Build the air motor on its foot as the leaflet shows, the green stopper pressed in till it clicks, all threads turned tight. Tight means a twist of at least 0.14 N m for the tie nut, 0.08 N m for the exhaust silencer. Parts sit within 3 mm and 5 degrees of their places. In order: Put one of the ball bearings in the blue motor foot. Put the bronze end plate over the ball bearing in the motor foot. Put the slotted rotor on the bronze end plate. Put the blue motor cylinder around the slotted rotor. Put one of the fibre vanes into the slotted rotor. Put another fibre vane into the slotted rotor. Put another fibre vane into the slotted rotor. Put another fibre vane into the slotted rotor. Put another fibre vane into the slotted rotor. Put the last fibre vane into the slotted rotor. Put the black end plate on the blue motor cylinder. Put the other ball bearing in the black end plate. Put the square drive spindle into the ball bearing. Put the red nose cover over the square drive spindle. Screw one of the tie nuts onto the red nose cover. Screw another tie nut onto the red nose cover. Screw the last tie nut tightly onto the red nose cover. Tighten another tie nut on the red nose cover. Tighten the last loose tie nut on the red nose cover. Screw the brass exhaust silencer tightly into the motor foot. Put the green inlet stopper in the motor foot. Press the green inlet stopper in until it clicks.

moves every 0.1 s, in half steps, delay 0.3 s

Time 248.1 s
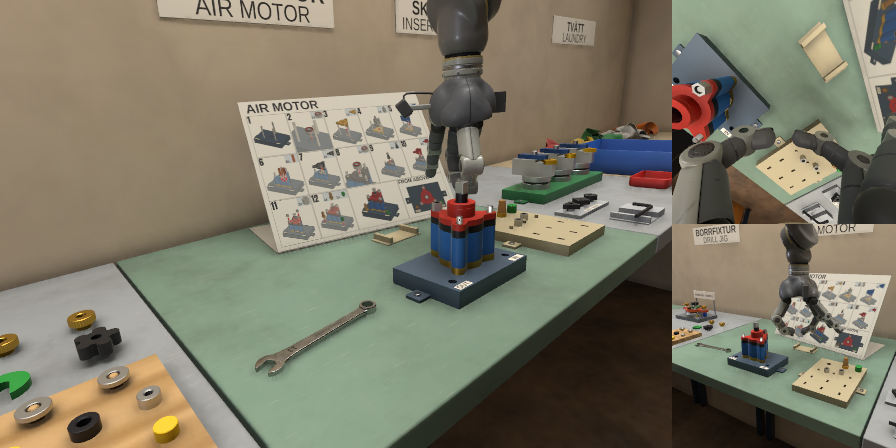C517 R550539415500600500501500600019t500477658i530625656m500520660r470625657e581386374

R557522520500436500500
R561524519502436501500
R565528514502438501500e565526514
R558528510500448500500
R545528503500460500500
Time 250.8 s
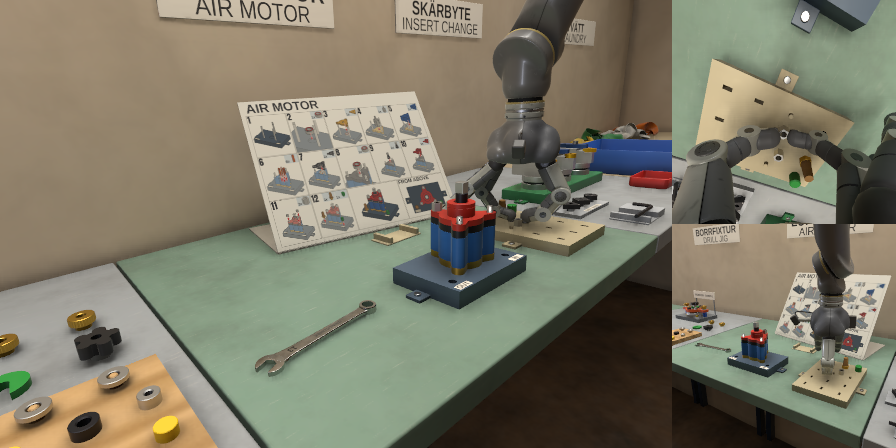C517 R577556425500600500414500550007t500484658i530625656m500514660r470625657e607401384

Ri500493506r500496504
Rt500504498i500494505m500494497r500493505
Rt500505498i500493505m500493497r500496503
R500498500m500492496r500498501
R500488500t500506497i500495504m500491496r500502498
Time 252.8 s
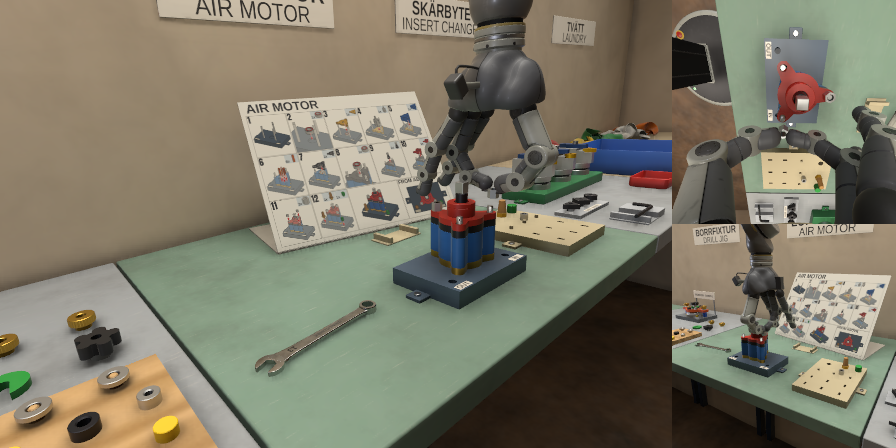C517 R551532387500600501441500580005t500484659i530597675m500513660r470605672e581372362

Rr500494503
hold
Rr500495502
Rr500495502
hold
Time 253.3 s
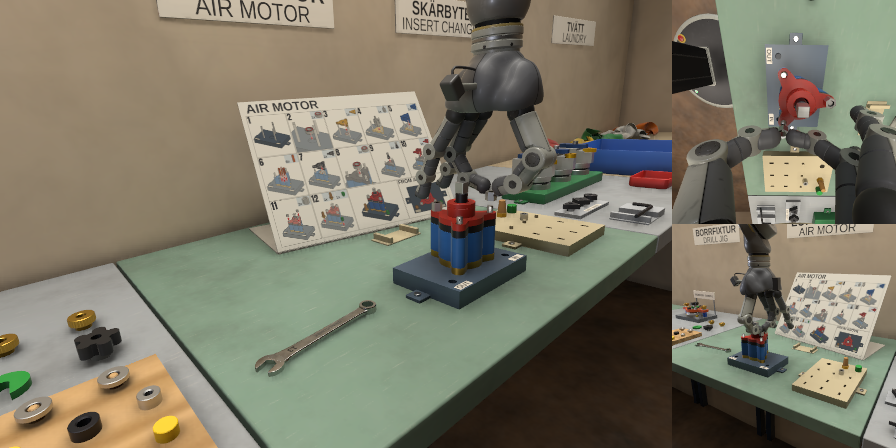C517 R550533386500600500441500581005t500484659i530595676m500513660r470603673e581373362

R500504500499500497500r500496502
R499508497
R498512499498498499500
R499512502
R499510502
R500510500
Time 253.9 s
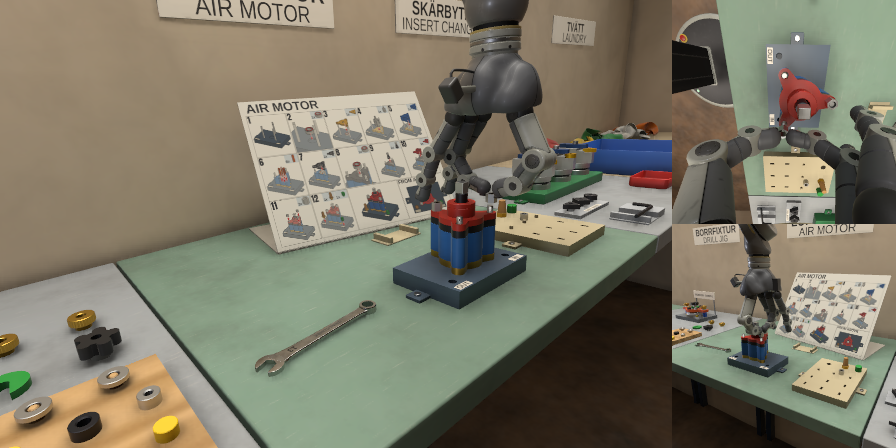C517 R550533386501600499441501581005t500484659i530595676m500513660r470595676e580373363

R500500500
hold
hold
hold
hold
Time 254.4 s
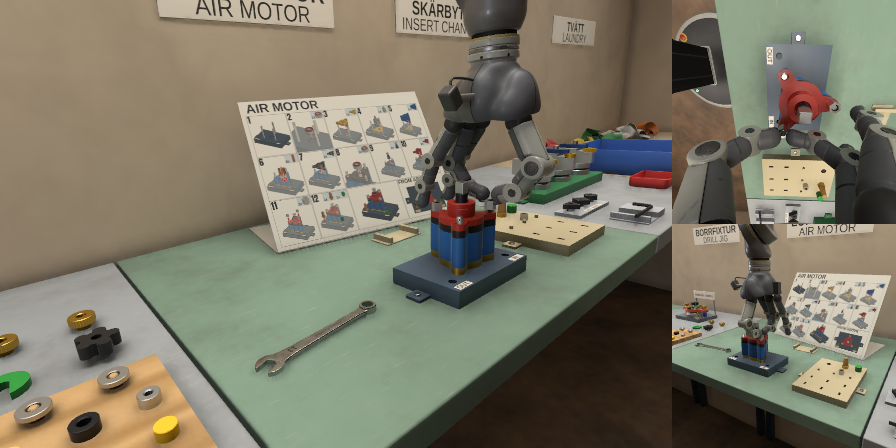C517 R550535386501600499440502580005t500484659i530595676m500512660r470594677e580375364

hold
R500500500500506500500
R500500500500532500500
R500500500500558500500
R500500500500570500500
R500500500500570500500
R500500500500570500500
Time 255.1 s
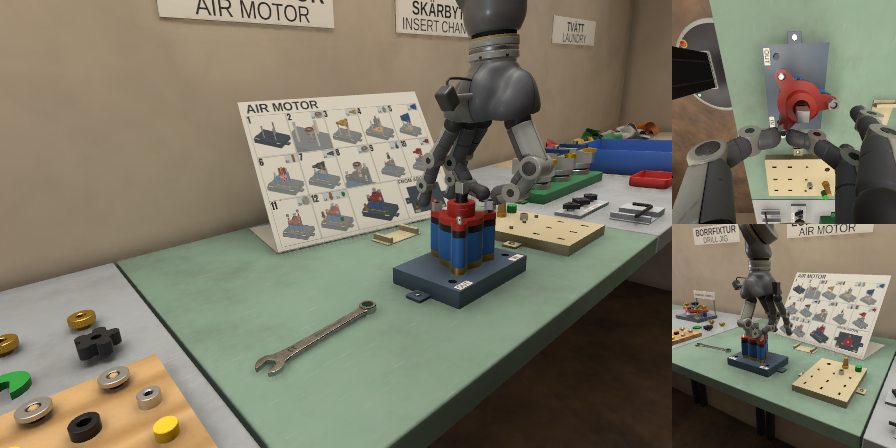C517 R550535386501600498449502586005t500484659i530595676m500512660r470594677e579375364

R501500498500570500500
R501500498500570500500
R500500500500566500500t500508495m500488493
R500500500501542498500t500503499m500496498
R500500500501508498500t500499500m500501500
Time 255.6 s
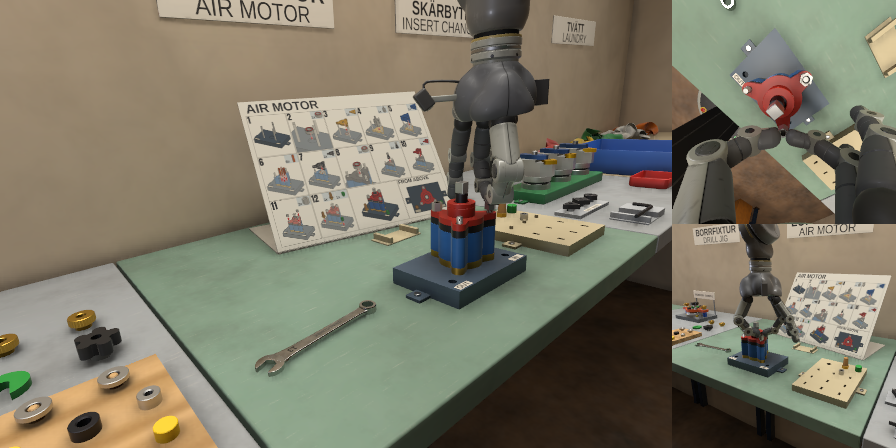C517 R550535386500600498514502599005t500484659i530595676m500512660r470594677e574374361

R498504499503460499500t500498500m500502500
R496510499503422499500t500496500m500504500
R492514497502422501500t500495500m500505500
R489516494500442500500t500493500i500514492m500507500r500515492e505512515
R492510487500468500500t500495499i500517491m500506499r500517491
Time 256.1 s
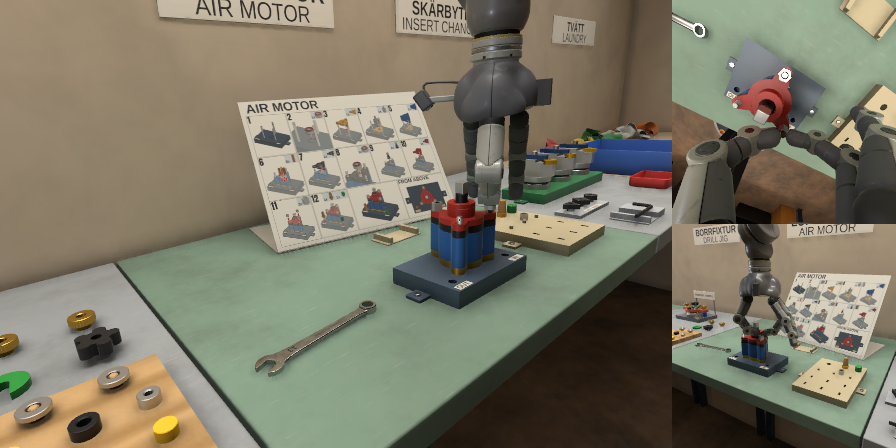C517 R550536386500600499533501594007t500483659i530595676m500513660r470594677e571374360

R502502484t500498500i500517490m500503500r500517490
R512498489t500500499i500515490r500516489
R523500495t500501500i500513490m500499500r500513490
R526502492m500497499r500509492
R523500483m500495498
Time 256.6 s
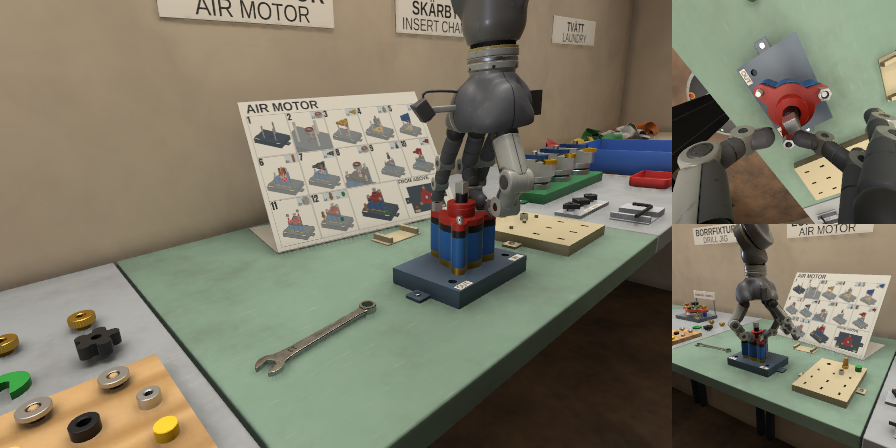C517 R548538383500600500489500599022t500476658i530611668m500522660r470610668e571375362

R521500482i500502498m500494498r500505496
R521500495m500492498r500505496
R508500543m500493498
R494500583m500498499
R487500561m500501500
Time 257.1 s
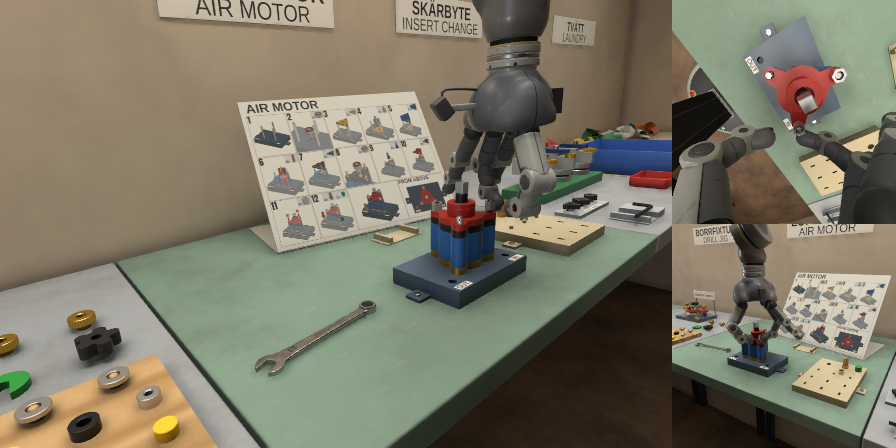C517 R554538381500600500489500599023t500477658i530624658m500524661r470620661e573374361

R485500514m500502501
R484498480
R480500472
R469500481m500501500
R461500491t500500499
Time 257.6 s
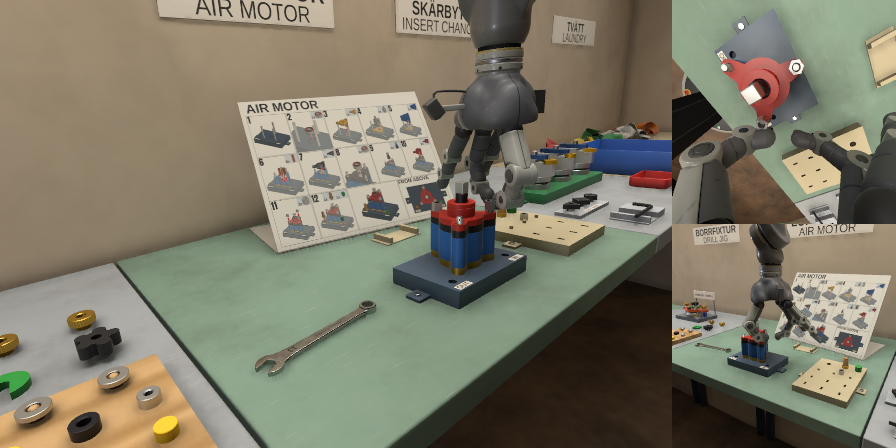C517 R554538392500600499489501599018t500478658i530624657m500519660r470624657e578377366

R470498496
R490498492t500503498
R505500480
R512500470
R518500479
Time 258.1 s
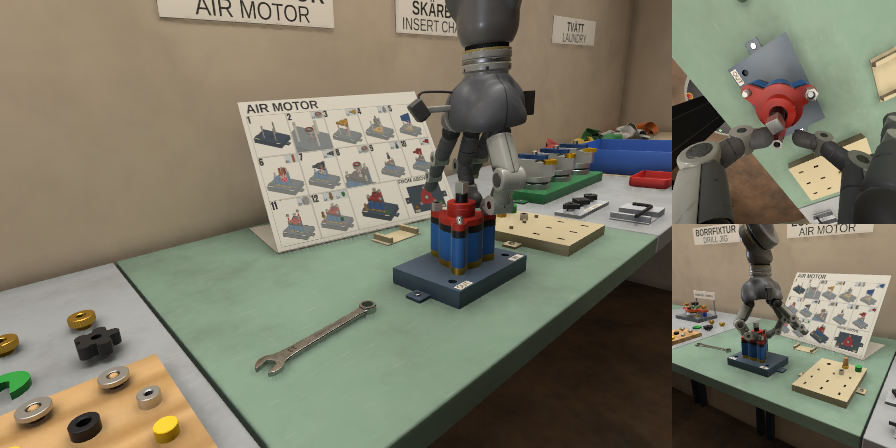C517 R547538387500600500489500599021t500475658i530624657m500520660r470624657e572377363

R524500493t500500501
R527500490m500497499
R524500481
R521500482m500495498
R518500496m500493498
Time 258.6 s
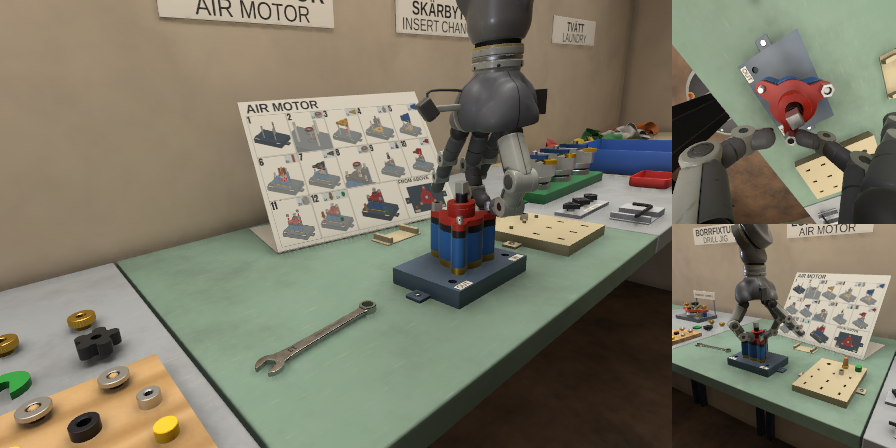C517 R550538383500600500489500599023t500477657i530624657m500524661r470624657e572375362

R506500542m500493498
R494500583m500498499
R487502561m500501500
R485502512
R484498480
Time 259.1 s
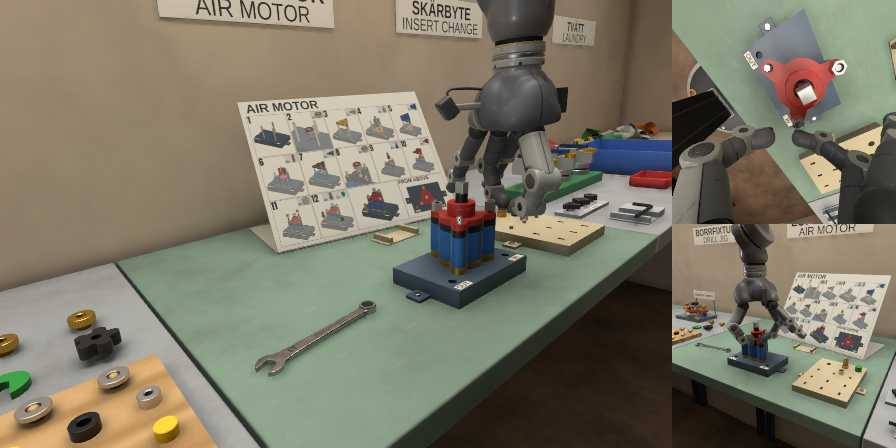C517 R555538384500600500489500599018t500477658i530624657m500519660r470624657e575375363

R480498472
R469500481t500500499m500501500
R463500491
R472498496
R488498492
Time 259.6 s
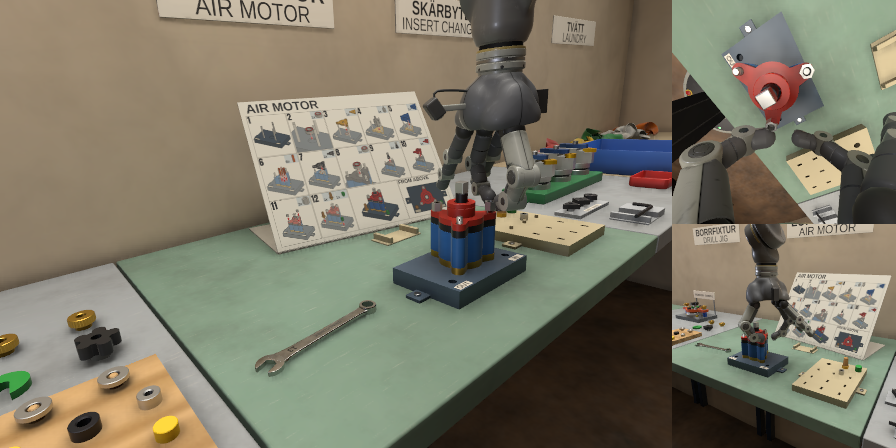C517 R553538389500600499489501599019t500477658i530624657m500520660r470624657e576377365

R503500480t500503498
R511500470t500502499
R518500479t500501500
R524500493t500500501
R527502490
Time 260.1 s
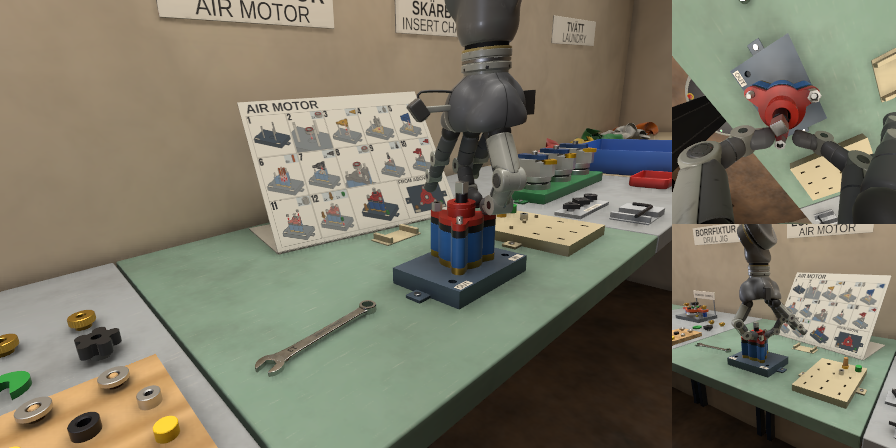C517 R548538385500600500489500599020t500477657i530624657m500520660r470624657e571376362

R526500481m500496499
R522500480m500494499
R519500494m500493498
R506500544m500493498e530510523
R494500583m500498499e540522537
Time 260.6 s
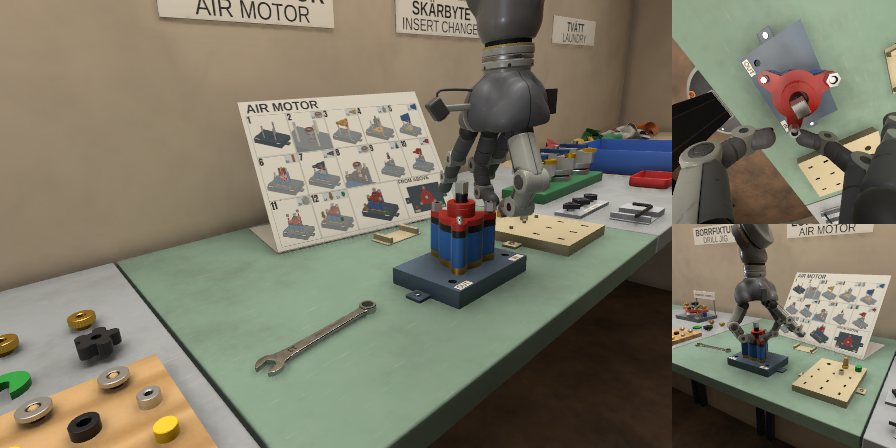C517 R553538382500600500489500599024t500477658i530624657m500525661r470624657e572374361

R489502562m500501500
R485500512
R484498480m500502501
R480498472
R469500481t500499500m500501500
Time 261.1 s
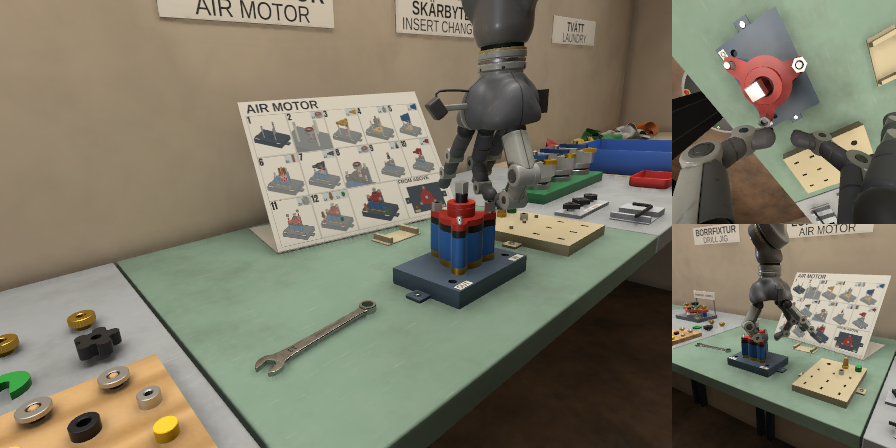C517 R554539392500600499489501599018t500477658i530624657m500519660r470624657e578377366

R457500489
R461500495
R483500494
Rt500503499
Rt500502499
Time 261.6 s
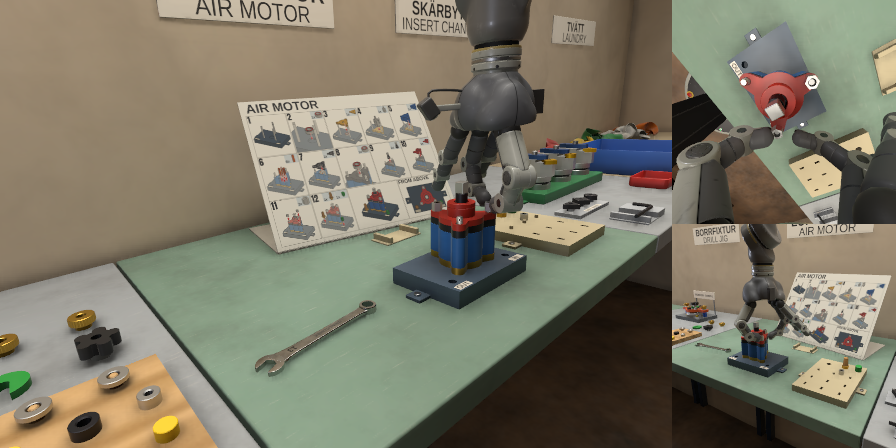C517 R549538387500600499489501599022t500475659i530624657m500520660r470624657e574377364

Rt500501500
hold
R501500496
R506502483
R511502474
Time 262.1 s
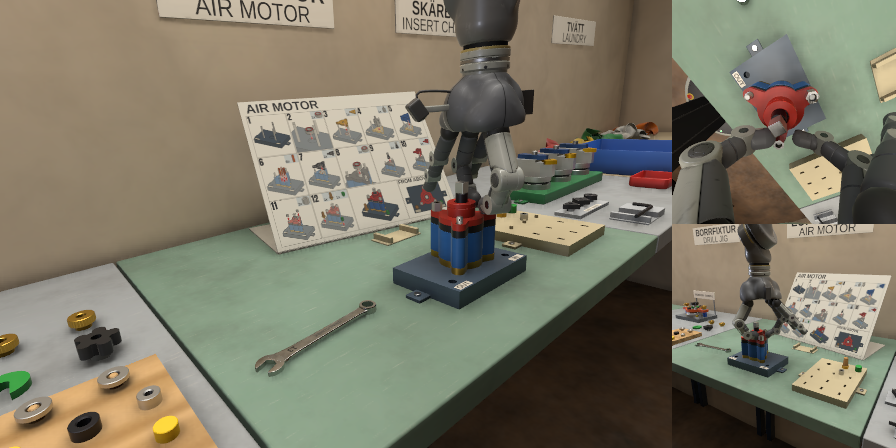C517 R547538387500600500489500599020t500477658i530624657m500520660r470624657e572376364

R519500481
R523500493
R525502490m500497499
R521500482m500496499
R521500482m500494498
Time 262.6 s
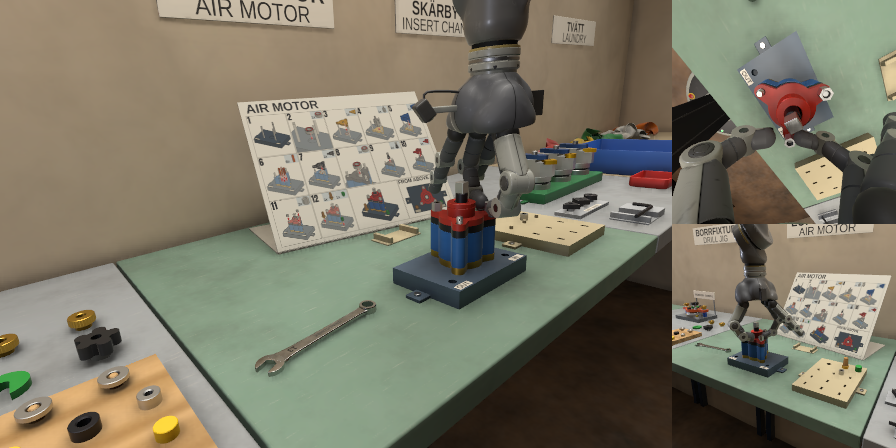C517 R549538383500600500489500599022t500478658i530624657m500523661r470624657e571375362

R521502495
R508500543m500493498
R494500583m500497499
R488502559m500501500
R485500512
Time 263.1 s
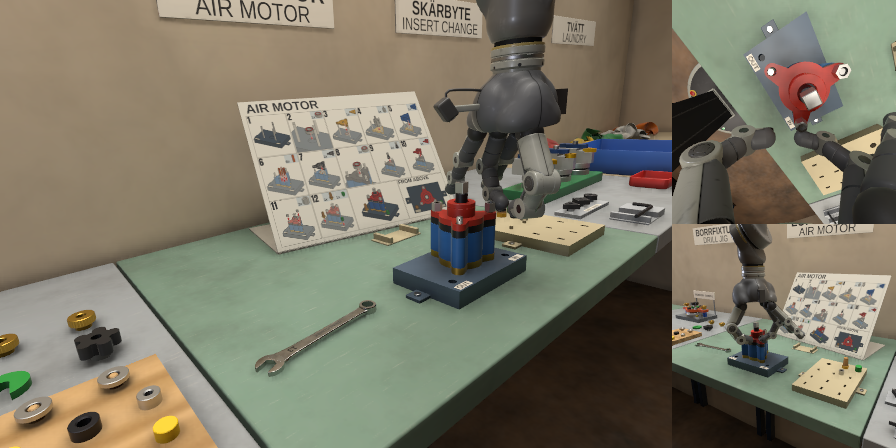C517 R555539381500600500489500599020t500477658i530624657m500521660r470624657e574374362

R484498480m500502501
R478498473t500499500
R469500481
R461500491
R470498496t500502499
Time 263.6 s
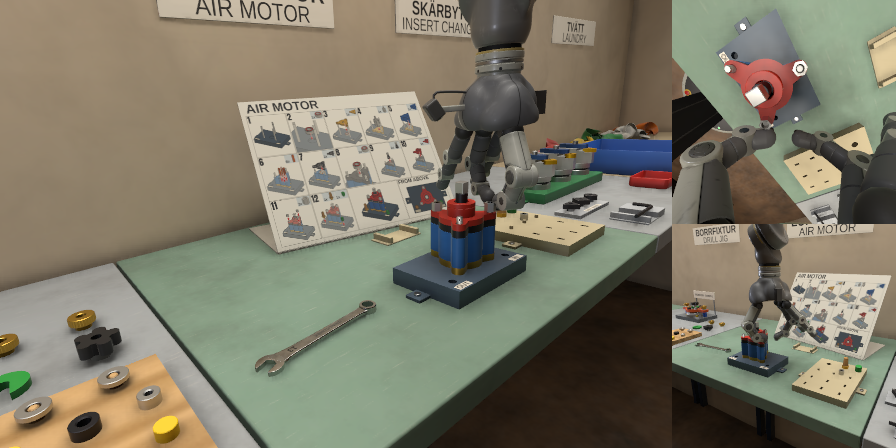C517 R553539391500600499489501599018t500478658i530624657m500520660r470624657e577377366

R488500492
R505500480t500503499
R512500470t500502499
R516500478t500501500
R522500493
